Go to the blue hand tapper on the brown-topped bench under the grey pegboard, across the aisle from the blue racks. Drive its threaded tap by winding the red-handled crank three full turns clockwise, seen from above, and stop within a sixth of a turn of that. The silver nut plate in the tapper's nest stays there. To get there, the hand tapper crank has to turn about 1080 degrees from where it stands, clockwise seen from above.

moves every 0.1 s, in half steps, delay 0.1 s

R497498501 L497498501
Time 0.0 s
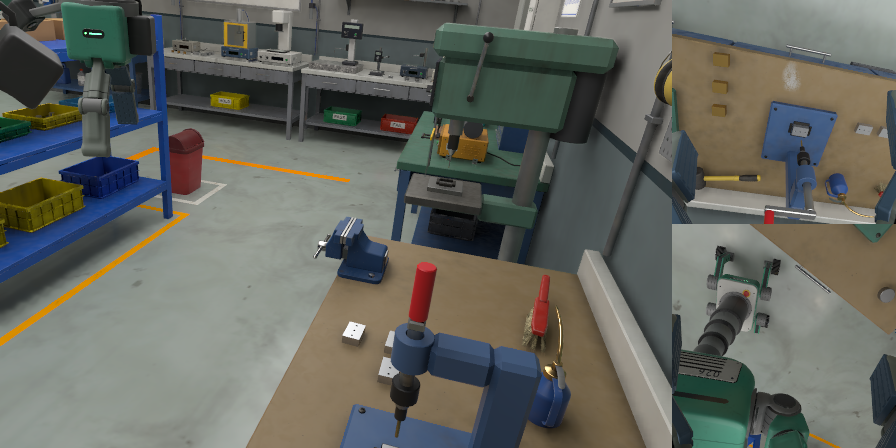C524 R449537298500600500516500401116e381516260 L444537382500600500484500599116e372522404

B502501495
B508504483
B516509466
B524513451
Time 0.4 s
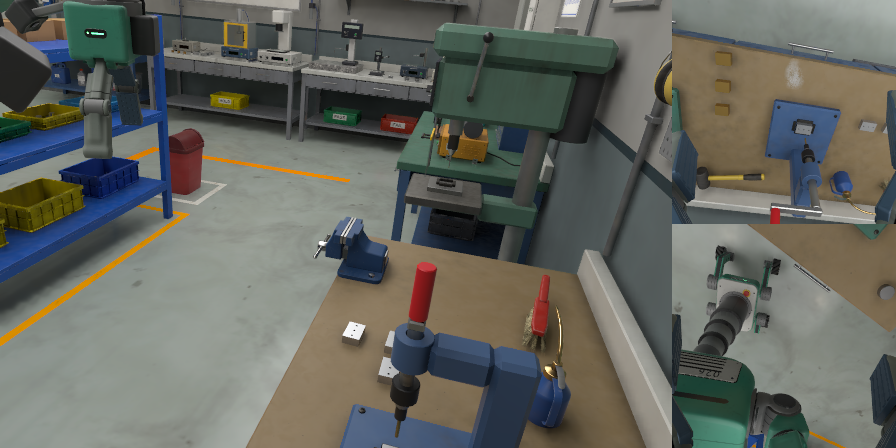C524 R449537296500600500513500401116e381516260 L447537379500600500487500599116e375522404

B529515440
B533516432
L496498505 B533516430
B532516433
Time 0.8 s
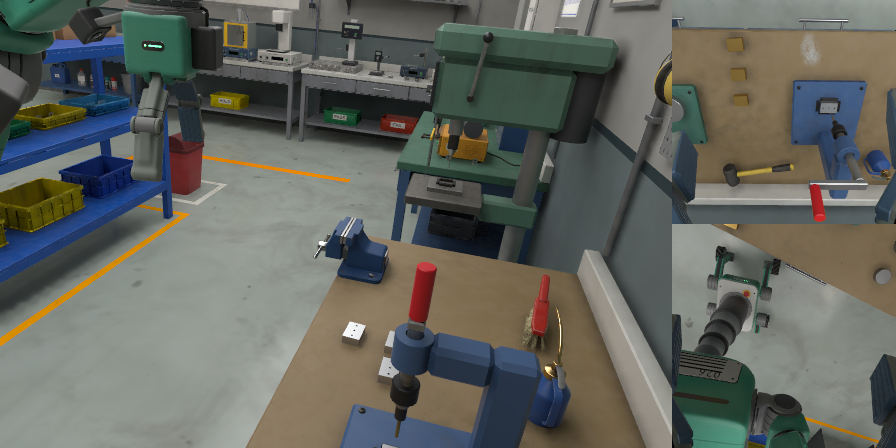C524 R453537285500600499495499400116e379516262 L466537367500600500506500600116e397522404

B529514440
B523511452
B515507467
B507504484
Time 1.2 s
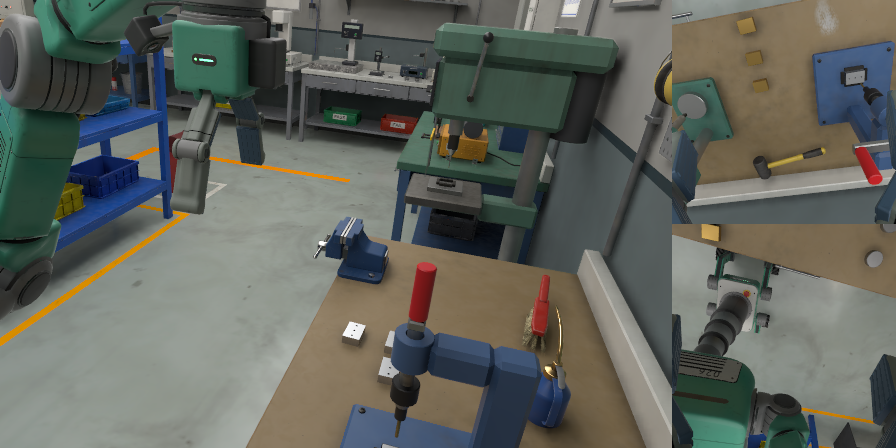C524 R455537273499600500478500402116e376516262 L481538352499600500522500598116e419522400

hold
hold
R496496500
hold
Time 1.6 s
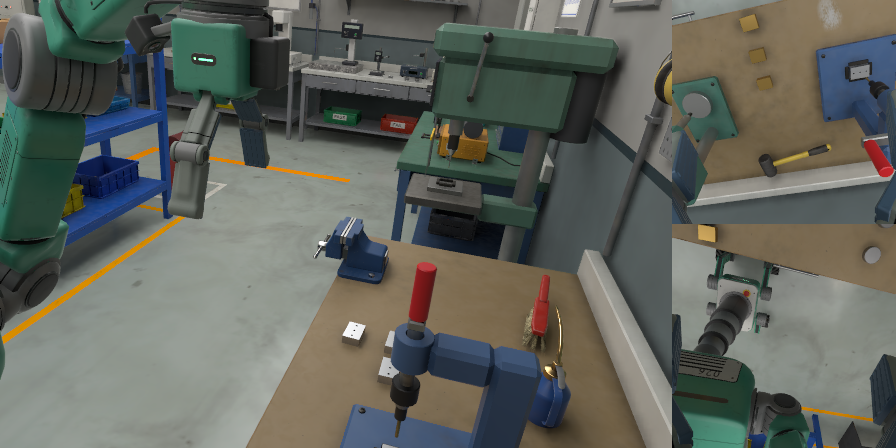C524 R453537272500600500477500403116e376516263 L480537350500600500523500597116e423522399

hold
hold
hold
L505498513493490506460
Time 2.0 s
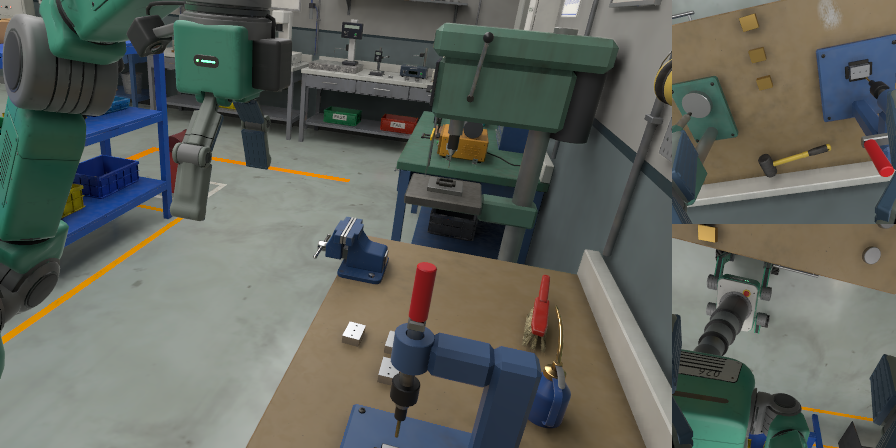C524 R453537272500600500477500403116e376516263 L481537350500600500523500597116e423522399

L514500526486476511460
L526502540476462518460
L532504550470452522500
L534504555467448524460
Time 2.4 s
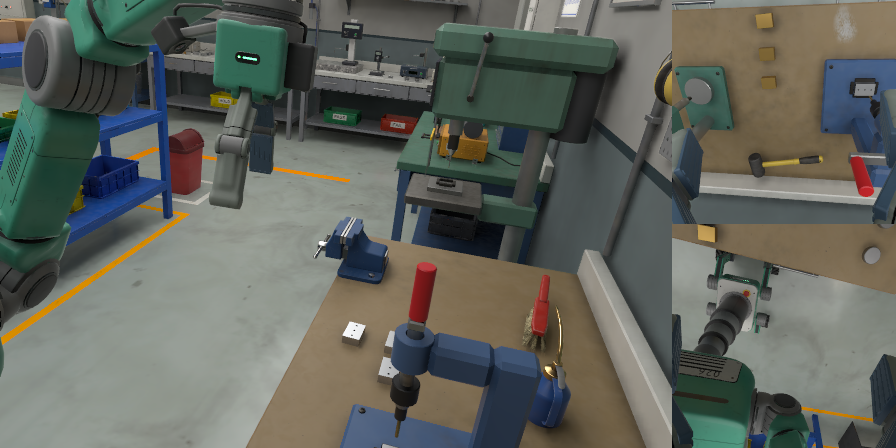C524 R453537271500600500477500403116e376516263 L485538356491599487502513599102e426523404

L535504553467446524476
L538506551468446523500
L540508547468446523500
L541510545467448524500
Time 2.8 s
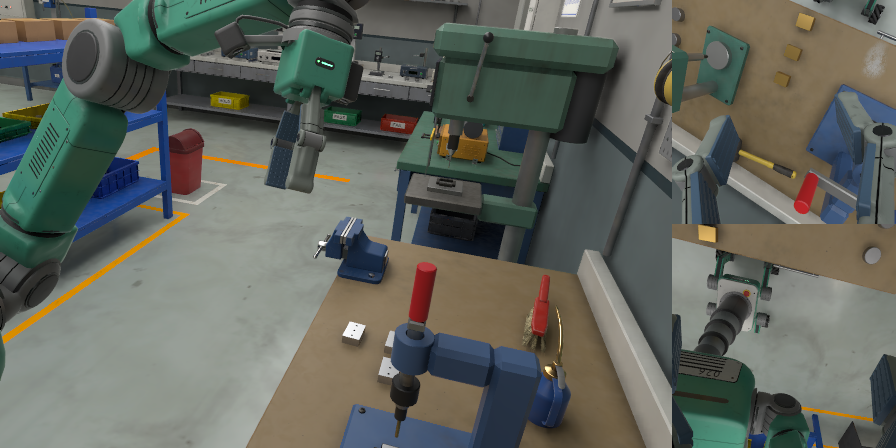C524 R454537272500600500477500403116e376516263 L494539366485590459461532586066e430524419

L543512541467448524500
L544514538468446523500
L547518532468446523500
L548522524468446523500
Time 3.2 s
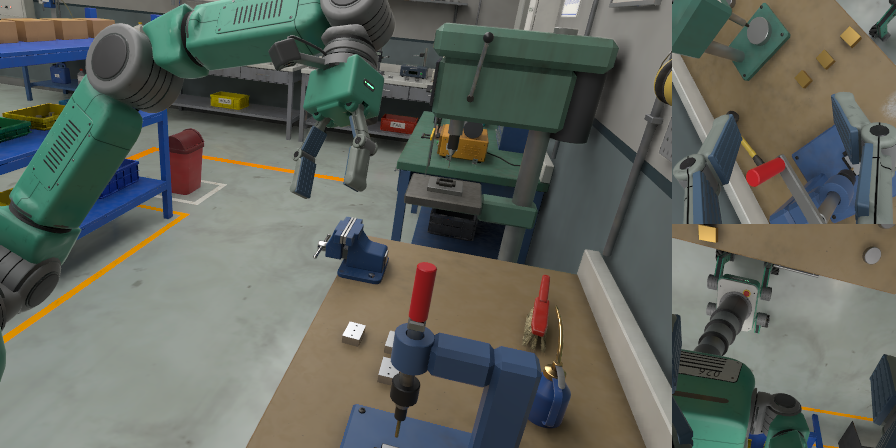C524 R454537272500600500477500403116e376516263 L504543375491575434426539554065e431526434

L552526517468448523500
L551530508468448523500
L549532498468446523500
L547534489468446523500
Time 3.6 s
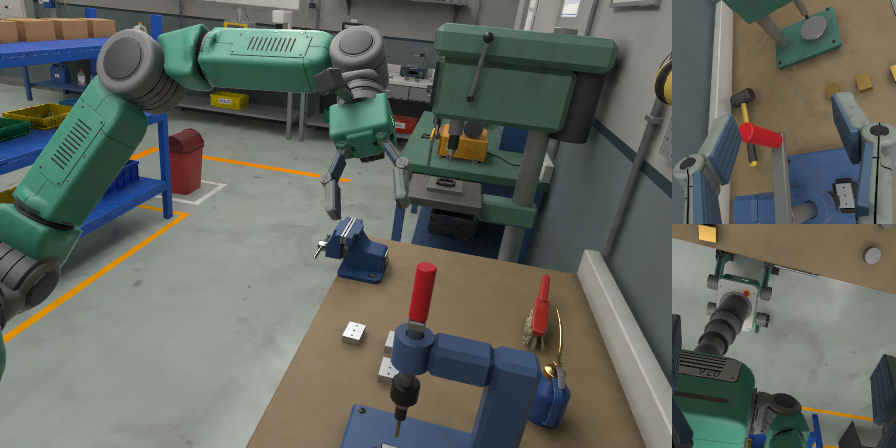C524 R454537272500600500477499403116e376516263 L515550378508556418406532512065e429529445

L545536479469446523500
L542536471470450522500
L539534467474456519500
L535536463478464514500
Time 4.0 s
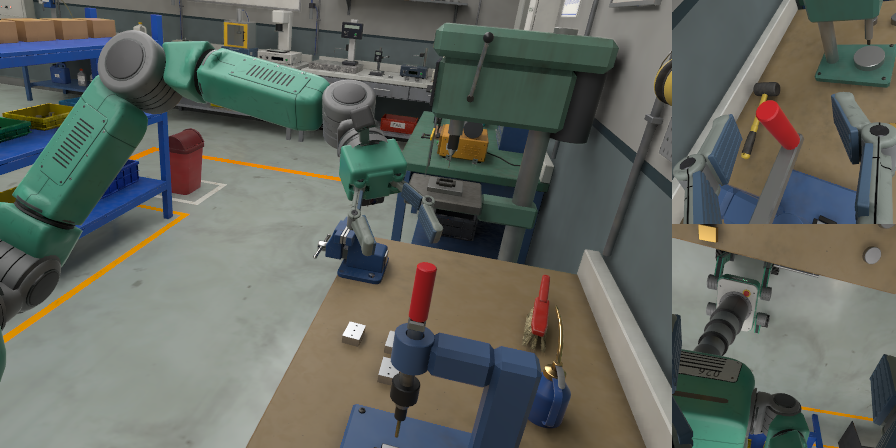C524 R454537272500600500477499403116e376516263 L525558374532541414405513471065e428530449

L532536460483470512500
L528534458490480508500
L524530456494490504500
L520528461497496501500
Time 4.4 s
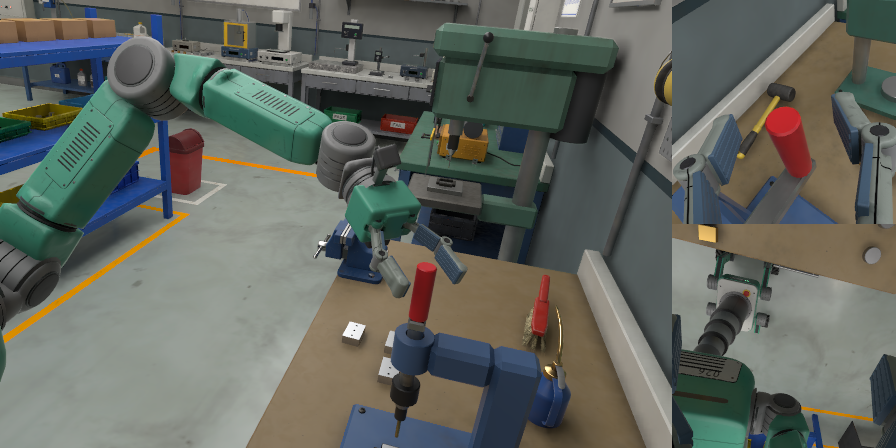C524 R454537272500600500477499403116e376516263 L533566366544535418412500453065e432531447

L517522468
L508512477
L503506484
L500500491
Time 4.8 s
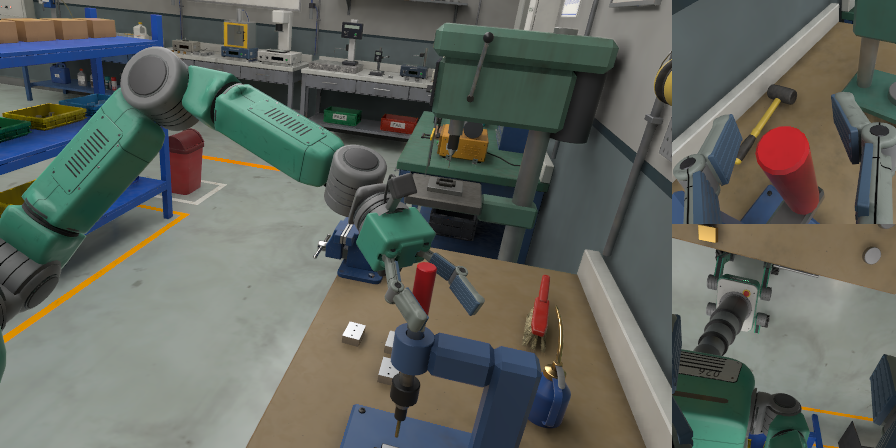C524 R454537272500600500477499403116e376516263 L536571360545534418412500452065e438534444

hold
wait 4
L495494498
L493492497
hold
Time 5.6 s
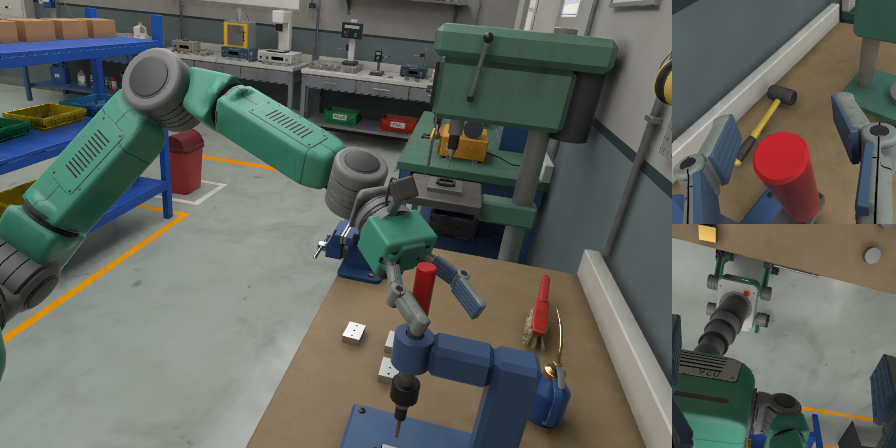C524 R454537272500600500477499403116e376516263 L537571360545534418412500452065e438535444

hold
hold
L496498498500500500460
L496498498500500500460
L496496498500500500460
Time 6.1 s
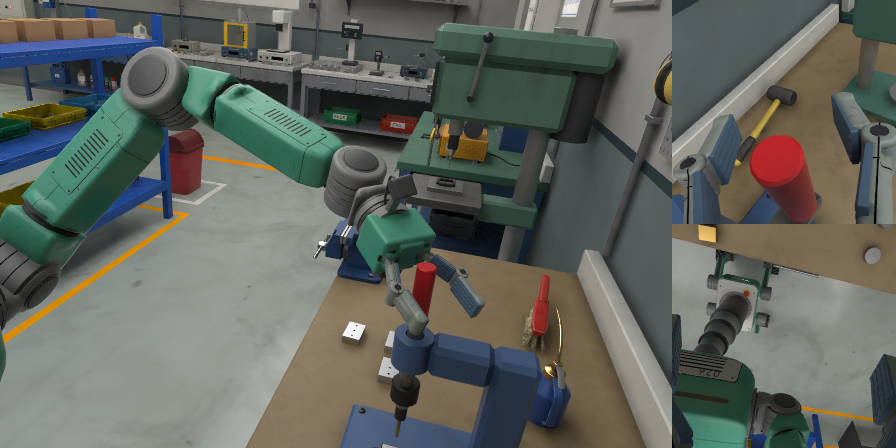C524 R454537272500600500477499403116e376516263 L536571360545534418412500452065e438534444

hold
hold
L496496498501500498460
L496496498501500498474
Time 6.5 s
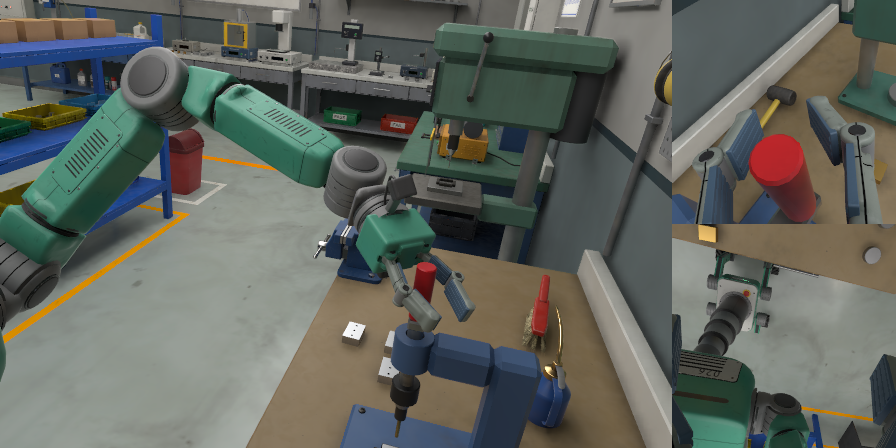C524 R454537272500600500477499403116e376516263 L536571360545534418412500452026e438534444

hold
L494496499
L476498504
L456498515
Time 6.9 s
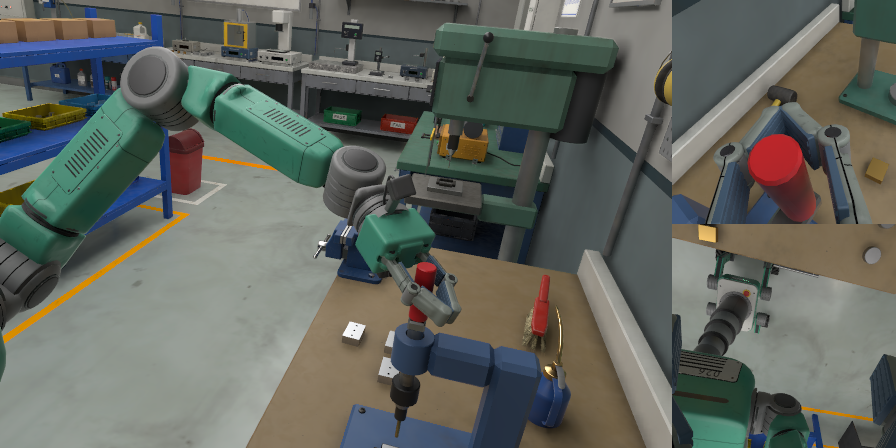C524 R454537272500600500477499403116e376516263 L536571360545534418412500452000e438534444

L434496538
L423496564
L432496586e439504575
L453498597
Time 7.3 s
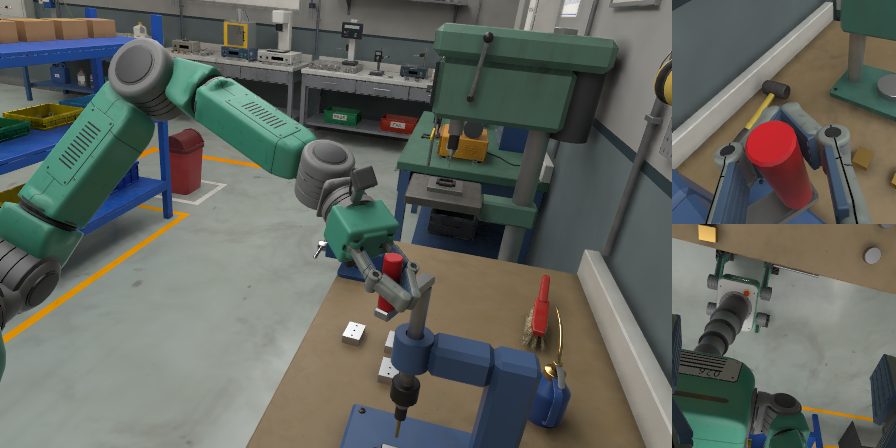C524 R454537272500600500477500403116e376516263 L524571367546534418413501452000e428533455

L485498605
L515500610
L540500604
L559500593
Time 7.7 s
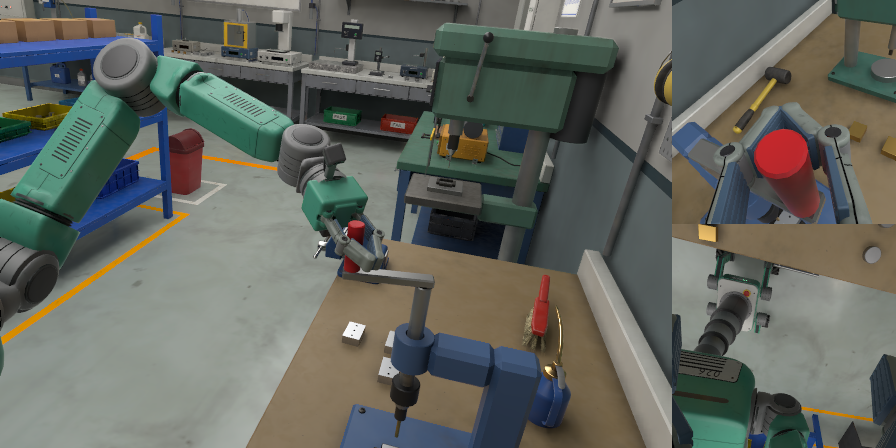C524 R453537272500600500477500403116e376516263 L519571389546534418412501452000e418535467

L577496573
L590496552
L600496526
L605496502500498500500
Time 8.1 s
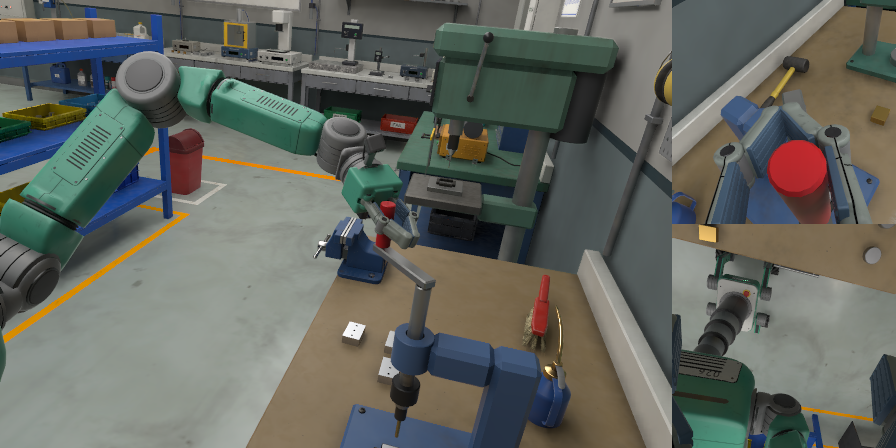C524 R453537273500600499477499403116e376516263 L535571405545534418412500452000e428540466

L600496473
L593496450
L578496426
L560494411
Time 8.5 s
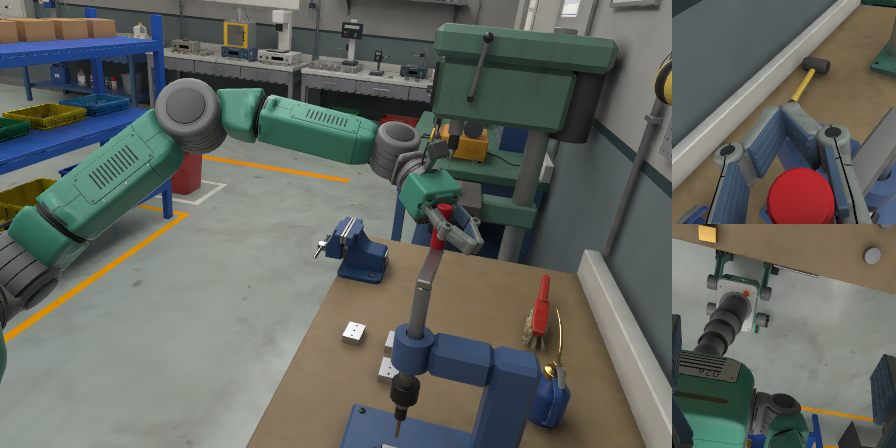C524 R454537272500600499477499403116e376516262 L557571402545535418412500452000e447547452

L535494391
L510492386
L484492387
L457494392
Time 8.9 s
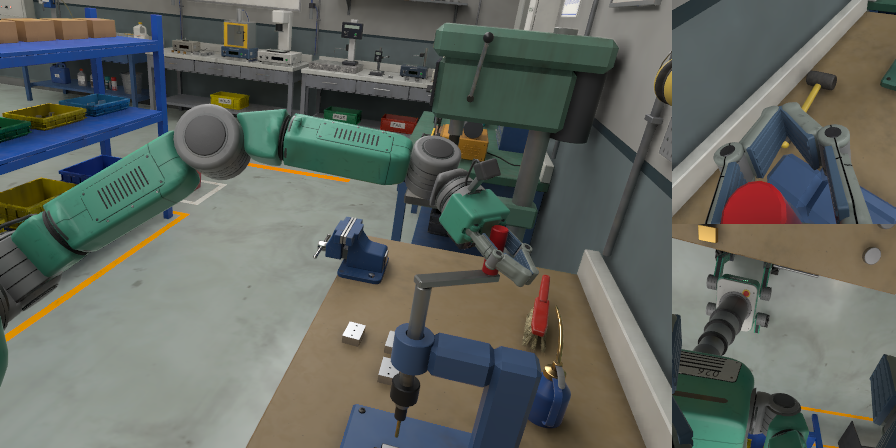C524 R454537272500600499477499403116e375516262 L567571382545535418412500452000e457552436

L425490404
L409486425
L401494448
L395498474
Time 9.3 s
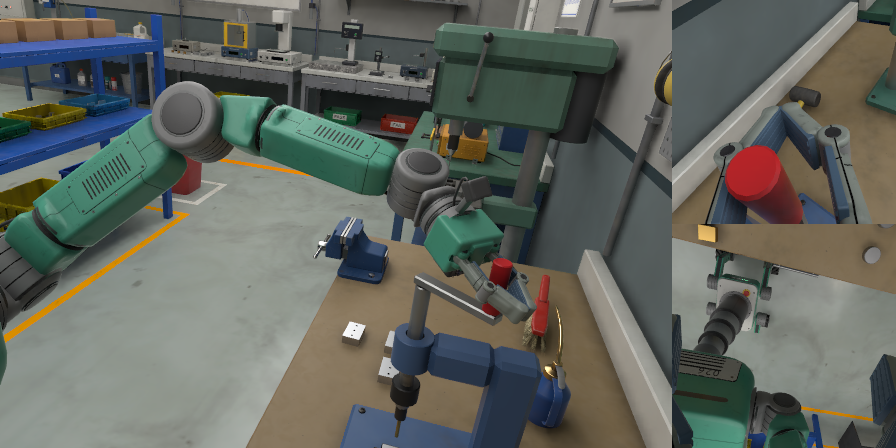C524 R453537272500600500477500403116e375516262 L555571361545534418412500452000e450542434

L388496504
L391496527
L402498552
L416498569
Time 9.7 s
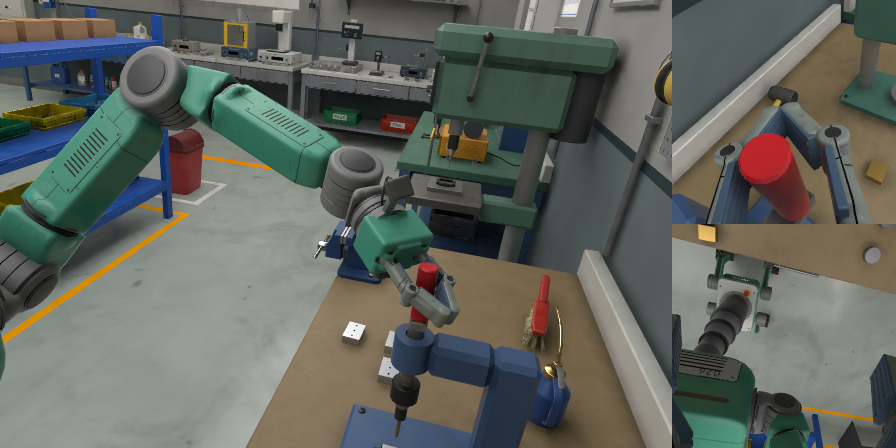C524 R453537272500600500477500403116e376516263 L533571360546534418413501451000e435534447

L437498585
L458498597
L486498608
L514498614
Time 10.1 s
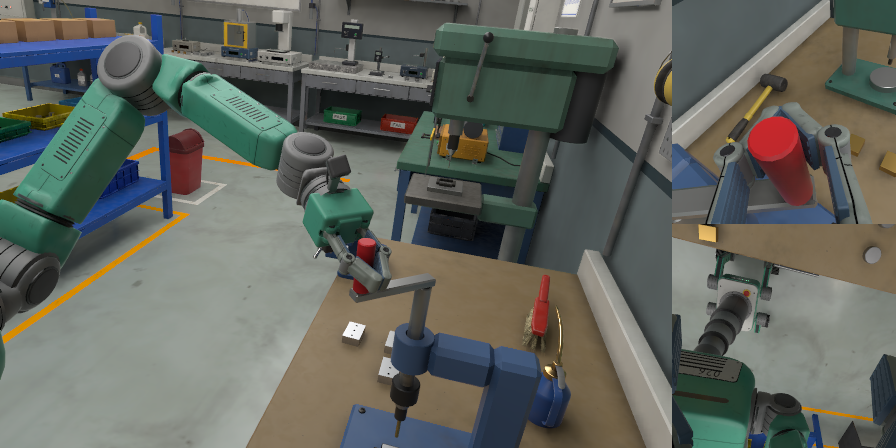C524 R453537272500600500477500403116e376516263 L518571377546534418413500452000e421533462

L541500607
L560498594
L579498573
L590496552
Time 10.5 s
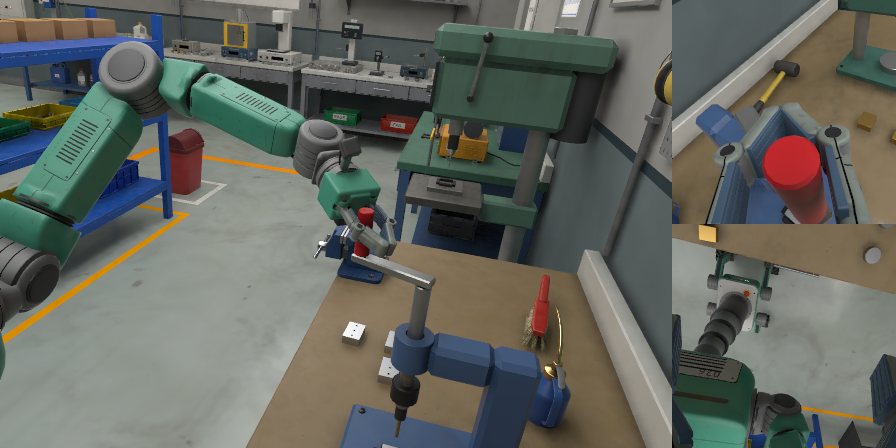C524 R454537272500600500477499403116e376516263 L525571399546534418413500451000e420537468

L601496524
L606496500
L602496474
L592494452
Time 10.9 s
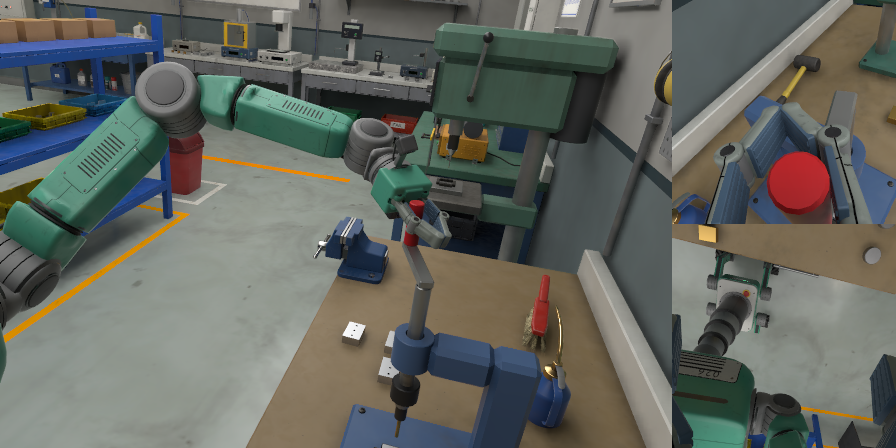C524 R454537272500600499477499403116e376516263 L547571406545535418412500452000e438543459

L574494435
L553496427
L531496433
L514494449
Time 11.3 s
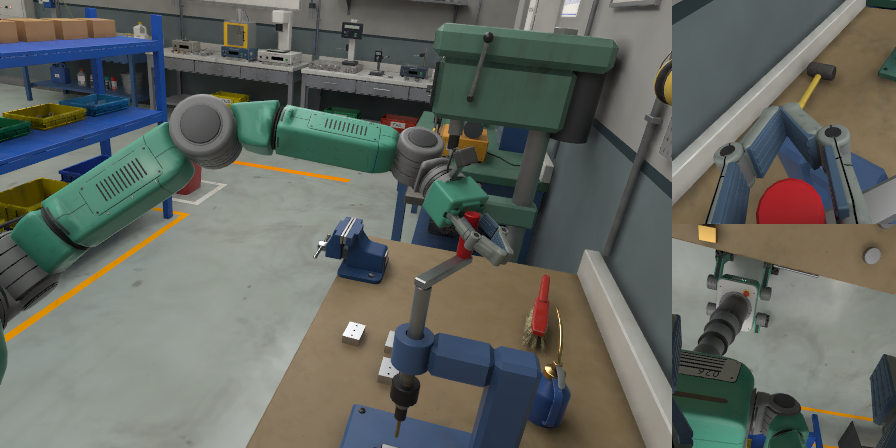C524 R454537272500600499477499403116e376516262 L564571395545535418412500452000e454551444

L504494473
L498494490
hold
hold
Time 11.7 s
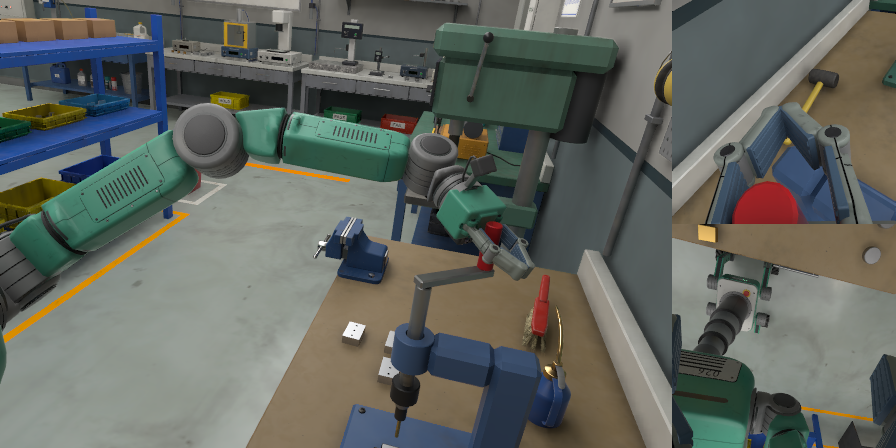C524 R454537272500600500477500403116e376516263 L566571388545535418412500452000e456552439

hold
hold
L498496475
L498496451
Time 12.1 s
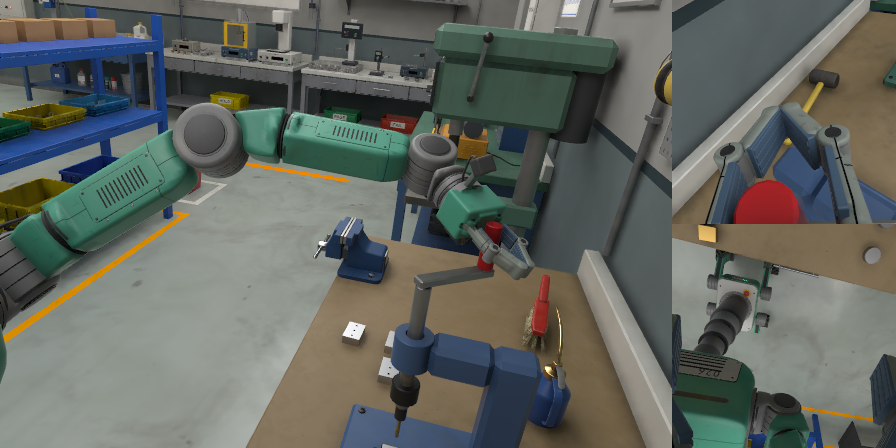C524 R454537272500600500477499403116e376516263 L567571388546534418413500451000e456552439

L488498420
L474496402
L444496393
L418486410
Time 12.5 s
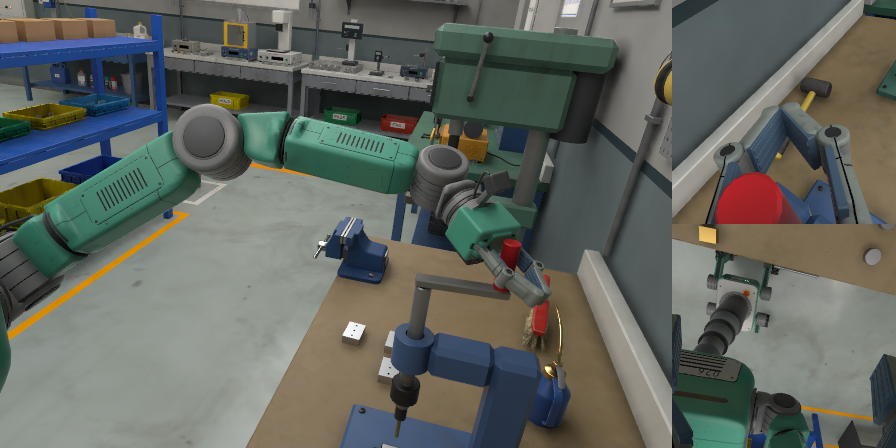C524 R455537273499600499477499403116e376516263 L565572372544535417412499453000e457550433

L402488431
L400496454
L394498487
L391496512
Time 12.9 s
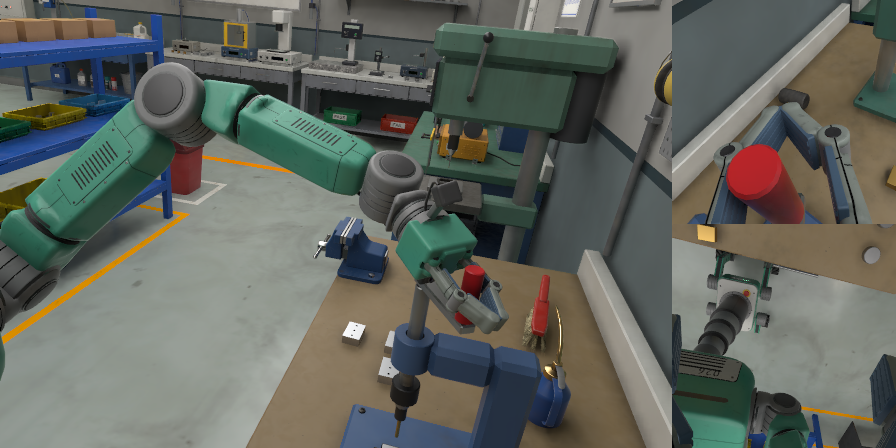C524 R454537271500600500477500403116e375516262 L546571358546534418413500451000e445538436

L394496535
L405498553
L423498572
L442498588
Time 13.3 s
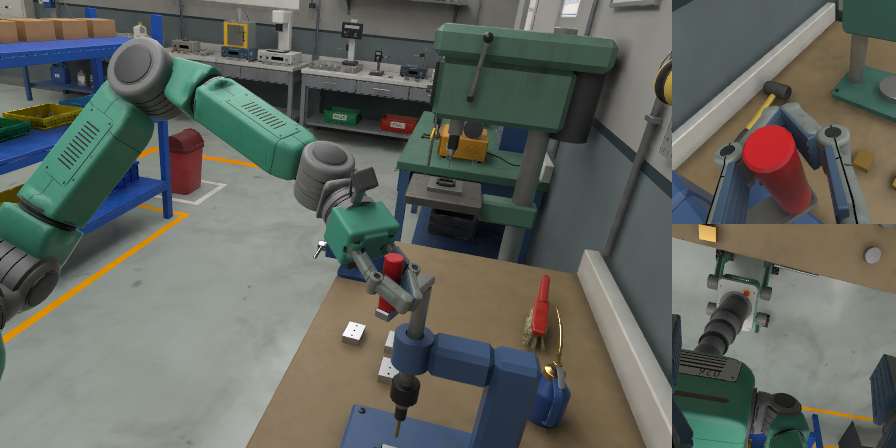C524 R453537272500600500477500403116e376516263 L525571366546534418413501451000e430532451

L464498598
L490498608
L522498611
L543500603
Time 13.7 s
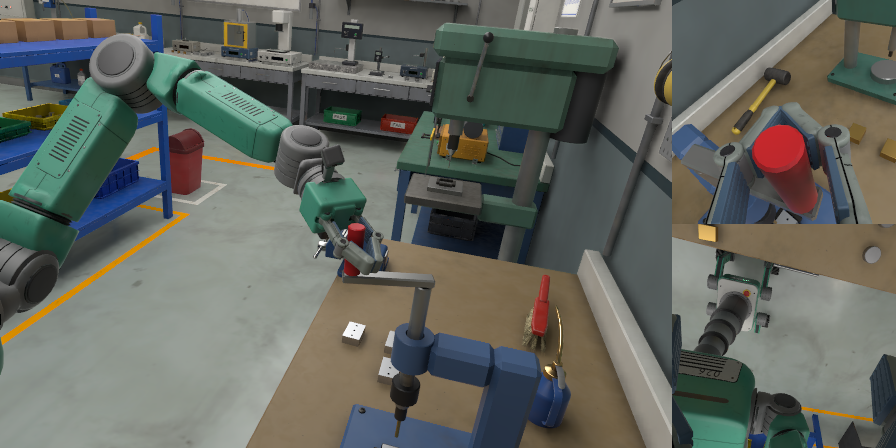C524 R453537272500600500477500403116e376516263 L518571387546534418413500451000e418533464

L563500588
L578498571
L591496546
L599496523
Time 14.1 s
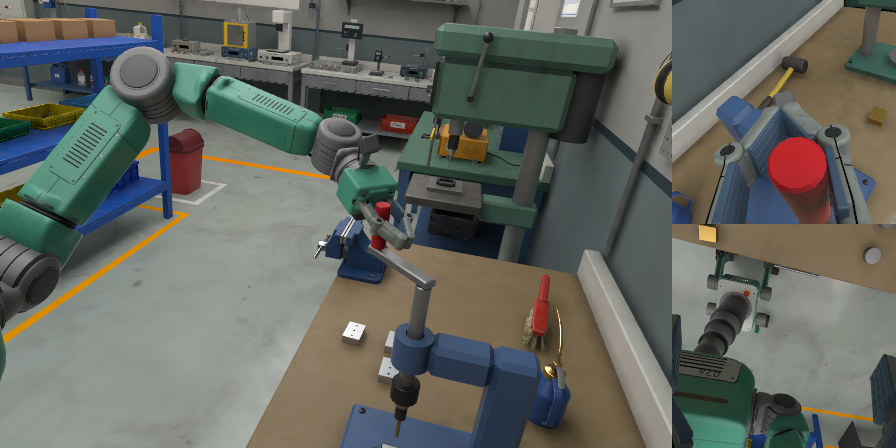C524 R454537273500600499477499403116e376516263 L533571405545534418413500452000e424537466

L603496496
L600496473
L590494449
L576494429
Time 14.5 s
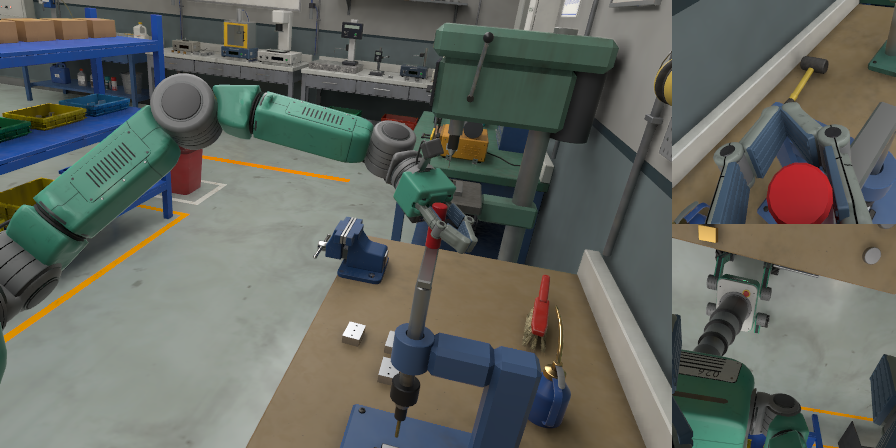C524 R454537272500600499477499403116e376516263 L555571403545535418412500452000e443545455

L557494409
L536494393
L510494388
L486494390
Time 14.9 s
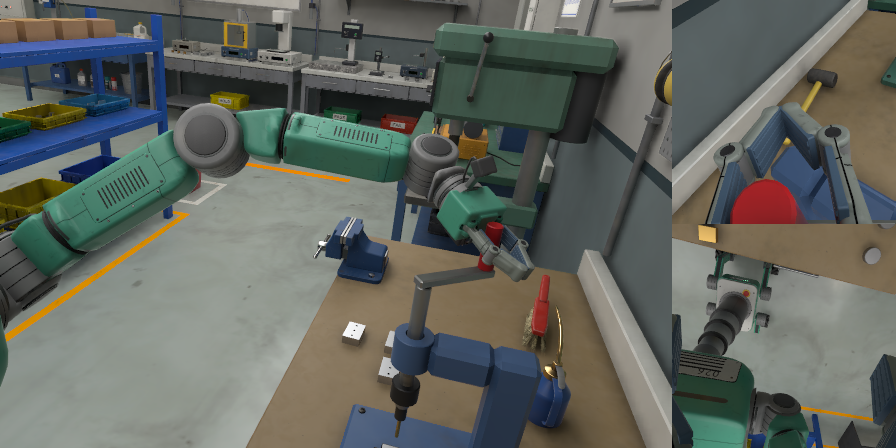C524 R454537272500600499477499403116e376516262 L567571385545535418412500452000e456551438

L457494397
L431488407
L411486426
L405494443
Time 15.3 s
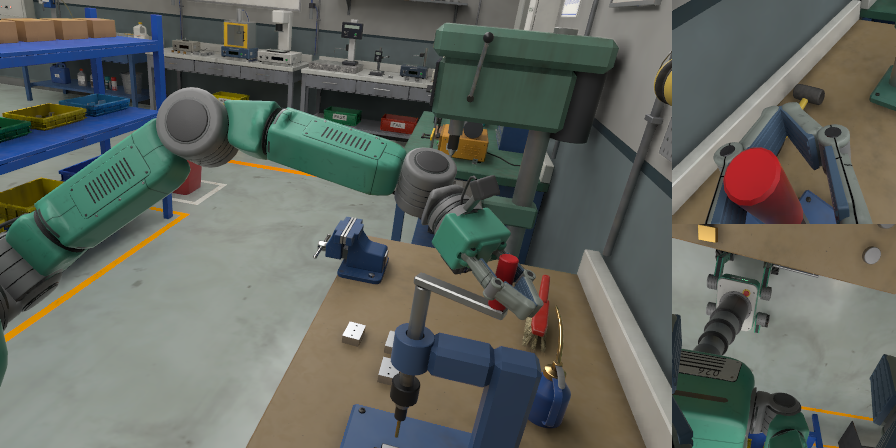C524 R453537272500600500477500403116e375516262 L558571364545534418412500452000e453545432

L407498473
L408498493
L427496506
L448496509
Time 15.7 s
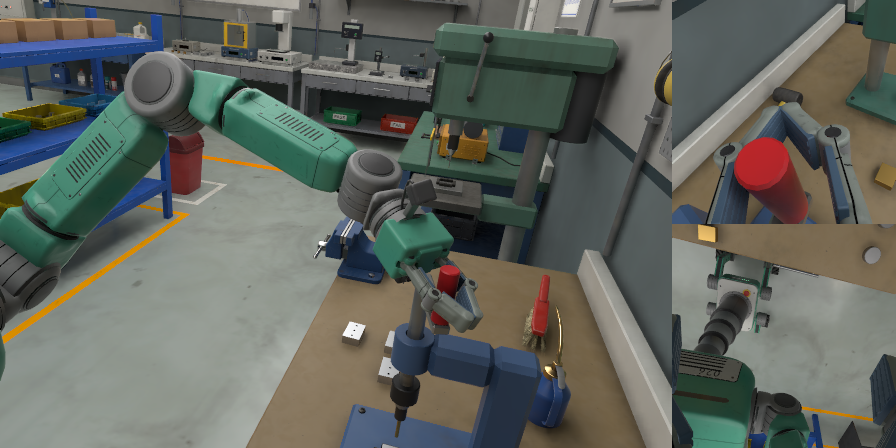C524 R453537272500600500477500403116e376516263 L539571358546534418413500451000e441535439

L473498505
hold
hold
hold
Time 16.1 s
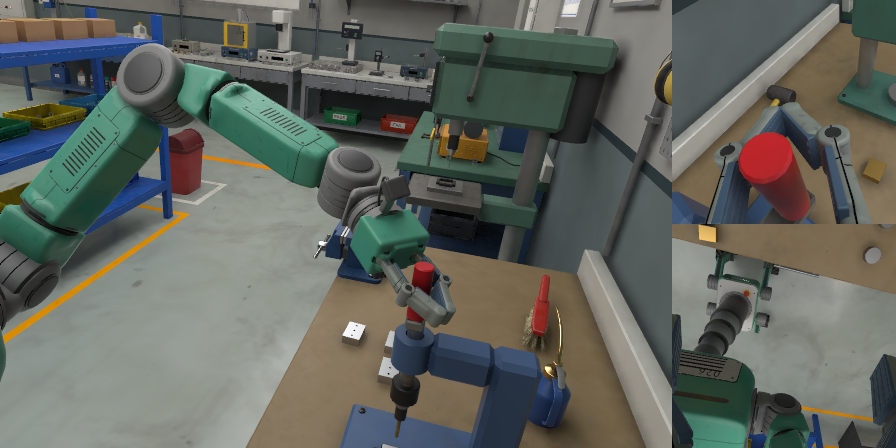C524 R454537272500600500477499403116e376516263 L535571360546534418413500451000e437533444

L496488498500500500540
L496476498500500500540
L496452498500500500540
L495428498500500500540
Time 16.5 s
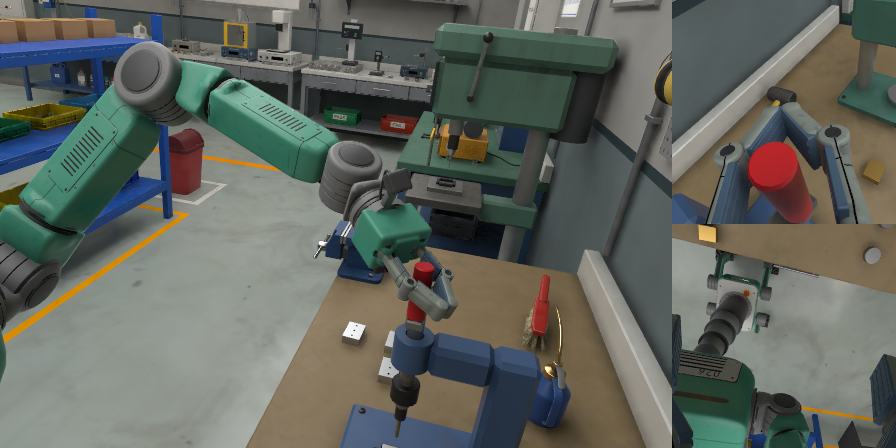C524 R454537272500600499477499403116e376516263 L535568360546534418413500451000e436532443

L484408501500500500540
L473404507500500500540
L451414520500500500540
L434430529
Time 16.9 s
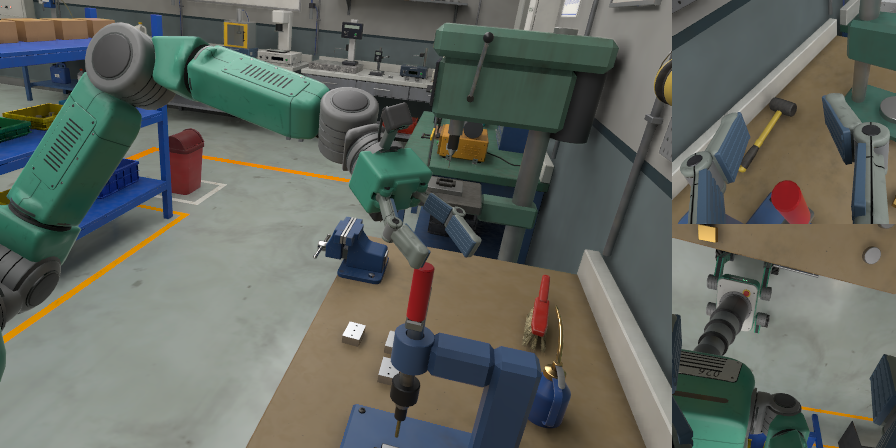C524 R454537272500600500477499403116e376516263 L531550361546534418413500451067e429526438

L424450536e435480536
L425468534e453502569
L442484526e482528587
L464490516e504538577
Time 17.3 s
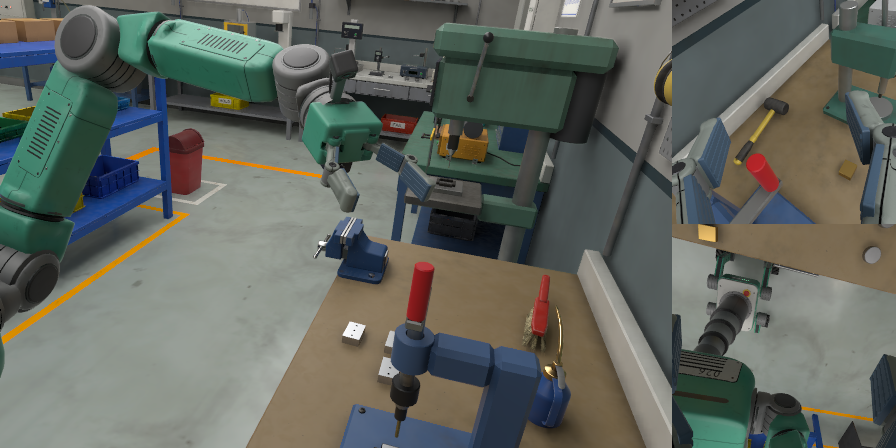C524 R453537272500600500477500403116e376516263 L516541368546534418413500451080e415522446

L483494508e511526543
Le509508513
hold
hold
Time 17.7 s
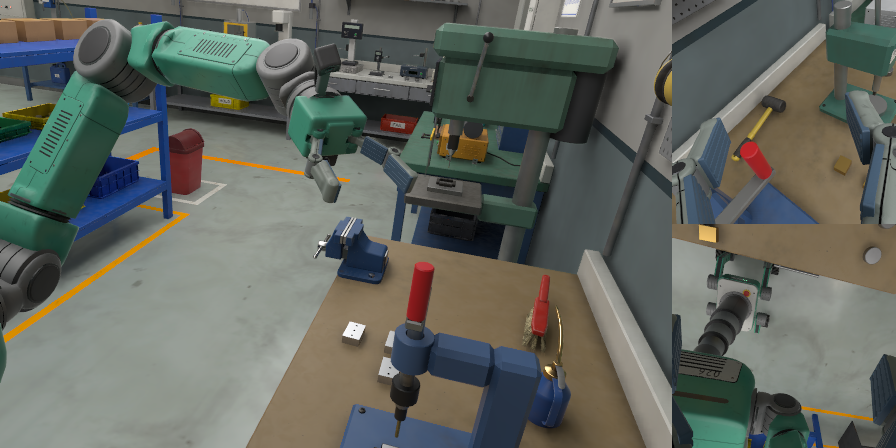C524 R454537273500600499477499403116e376516263 L513541370546534418413499451080e415527457

hold
hold
hold
hold
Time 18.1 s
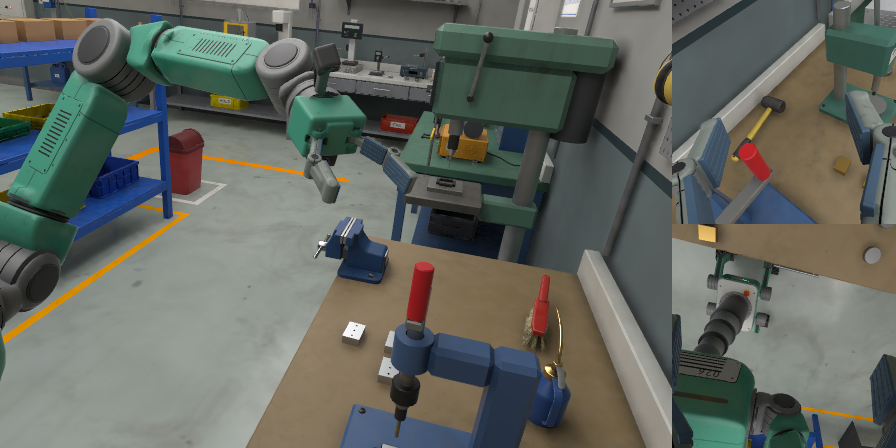C524 R454537272500600500477499403116e376516263 L513541370546534418413500451080e415527457

hold
hold
hold
hold
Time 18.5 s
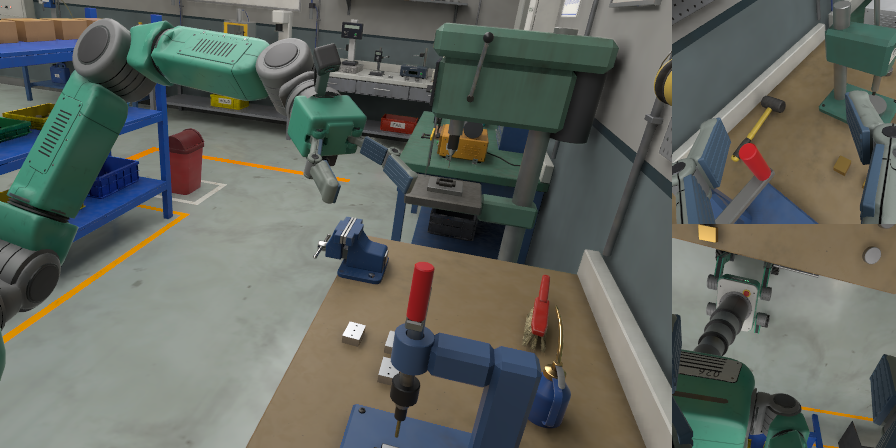C524 R454537272500600500477499403116e376516263 L513541370546534418413500451080e415527457

hold
hold
hold
hold
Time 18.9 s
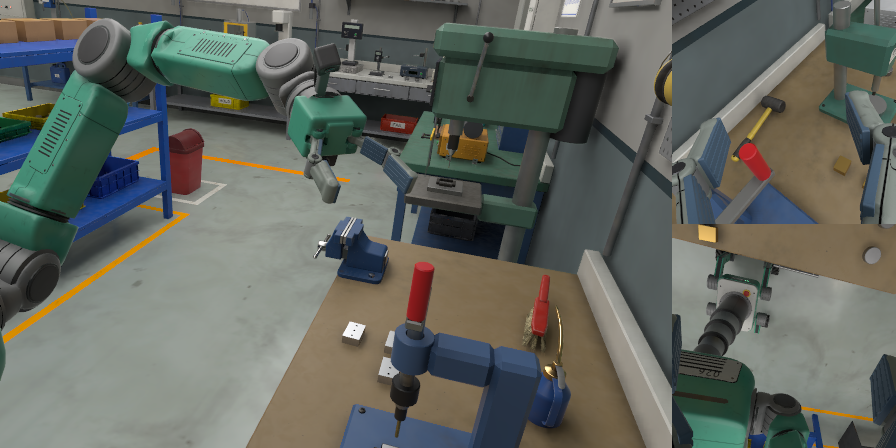C524 R454537272500600500477499403116e376516263 L513541370546534418413500451080e415527457

done
